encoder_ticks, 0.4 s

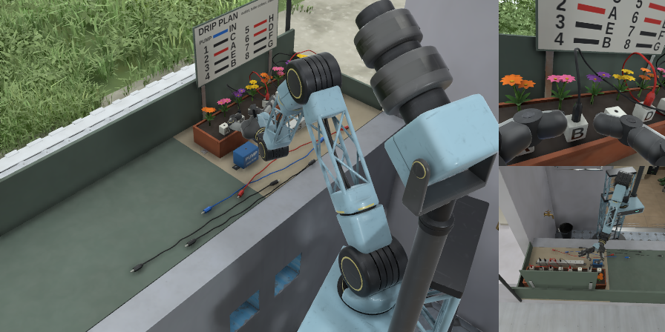R joints 35 39 -3 117 4 -56 85, 722 -533 1075, 74 -65 -16, -64 -76 10, 26, tips 0 -27 157, 30 119 162, 0 22 160, -30 120 161. Torso joints 517. Camera -88 957 2276, 36 -67 -65, -88 -47 0
2447,2488,2011,3376,2092,1408,3014,26,0,-27,157,30,119,162,0,22,160,-30,120,161,517

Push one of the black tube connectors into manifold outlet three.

2424,2374,1970,3371,2002,1715,2903,22,0,-24,158,30,125,157,0,22,161,-30,125,157,517
